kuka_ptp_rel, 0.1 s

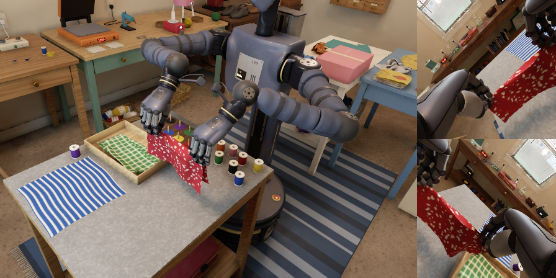R joints 91 15 -79 87 52 -75 58, 630 43 977, 15 4 -99, 95 26 15, 0, tips 16 45 121, 21 59 125, 4 58 124, -13 54 122, -27 56 110. L joints 84 52 -69 103 60 -72 41, 620 223 978, 14 -2 -99, -98 16 -14, 0, tips 16 -43 122, 20 -57 125, 4 -54 124, -12 -51 122, -28 -53 110. Torso joints 577. Base. Camera 1101 669 1525, -61 -53 -59, -69 72 7

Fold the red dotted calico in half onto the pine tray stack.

R: PTP_REL {A1 -0.12, A2 2.34, A3 0.63, A4 2.78, A5 0.58, A6 -0.43, A7 -0.33}
L: PTP_REL {A1 0.34, A2 -1.06, A3 0.15, A4 1.31, A5 -0.37, A6 -1.62, A7 2.41}
